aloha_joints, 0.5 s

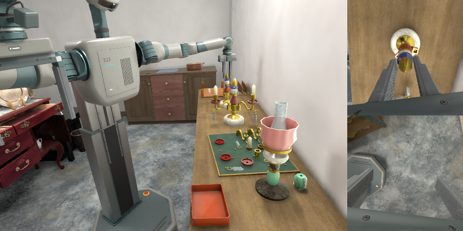R joints 107 76 -78 111 -75 115 -140, 454 -477 442, 0 0 -100, 0 -100 0, 128. L joints 115 102 -105 63 81 -96 96, 261 900 244, 0 0 -100, 71 71 0, 34. Torso joints 791. Base. Camera 928 -608 594, -59 72 -37, 79 60 -9
[2.012, 1.787, -1.833, 1.107, 1.414, -1.681, 1.677, 0.27, 1.868, 1.320, -1.359, 1.944, -1.301, 2.004, -2.450, 1.00, 0.791, 0.000, 0.000, 0.000]

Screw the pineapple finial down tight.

[2.047, 1.789, -1.850, 1.105, 1.402, -1.693, 2.864, 0.27, 1.869, 1.320, -1.358, 1.943, -1.301, 2.006, -2.449, 1.00, 0.790, 0.000, 0.000, 0.000]
